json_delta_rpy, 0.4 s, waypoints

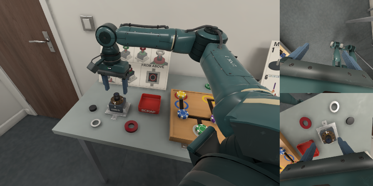R 486 -225 978, -1 0 -100, 83 56 -1, 72. L 356 374 1072, 0 0 -100, 0 -100 0, 110. Base. Head -37 38. Camera 98 -52 1281, 62 -48 -62, -61 -79 0

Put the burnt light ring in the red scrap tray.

{"right": {"position": {"x": 9.8, "y": -1.7, "z": -58.1}, "rotation": {"roll": -0.3, "pitch": -0.3, "yaw": -0.5}}, "left": {"position": {"x": -0.2, "y": -0.2, "z": 0.1}}, "head": {"pan": 0.1, "tilt": 0.0}}
